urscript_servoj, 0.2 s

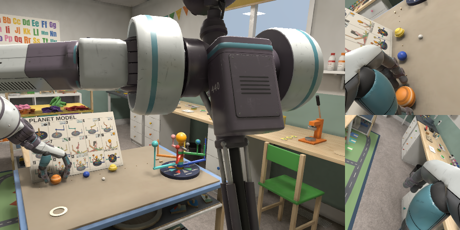R joints 98 54 -62 82 -117 70 -155, 884 -410 352, 1 0 -100, 100 0 1, 119, tips 21 -14 152, 30 130 154, 6 130 155. L joints 103 83 -113 97 128 -38 -74, 555 497 44, -1 -1 -100, -50 87 -1, 51, tips 21 -22 153, 34 -94 155, 9 -94 154. Torso joints 485. Camera -546 316 536, 94 -29 -20, -29 -96 3
servoj([1.7059, 0.9352, -1.0830, 1.4245, -2.0344, 1.2280, -2.7031]) # right
rq_move(0) # right
set_thumb([0.021, -0.014, 0.152]) # right
set_index([0.030, 0.130, 0.154]) # right
set_middle([0.006, 0.130, 0.155]) # right
servoj([1.7901, 1.4422, -1.9657, 1.6949, 2.2276, -0.6644, -1.2885]) # left
rq_move(145) # left
set_thumb([0.021, -0.022, 0.153]) # left
set_index([0.034, -0.094, 0.155]) # left
set_middle([0.009, -0.094, 0.154]) # left
set_torso([0.485])

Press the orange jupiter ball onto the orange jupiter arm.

servoj([1.7875, 1.4426, -1.9653, 1.6961, 2.2268, -0.6600, -1.2901]) # left
